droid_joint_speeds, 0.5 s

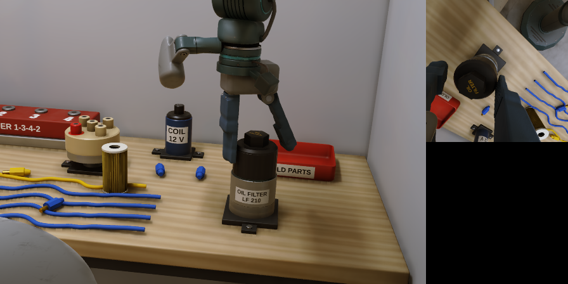R joints 21 45 93 0 42 -44, 584 -215 112, -1 0 -100, -39 92 1, 84. Torso joints 254. Camera -271 -270 429, 94 10 -33, 12 -99 4

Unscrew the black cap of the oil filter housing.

[-0.02, 0.13, -0.29, 0.00, 0.14, 2.11, 0.06, 0.000]
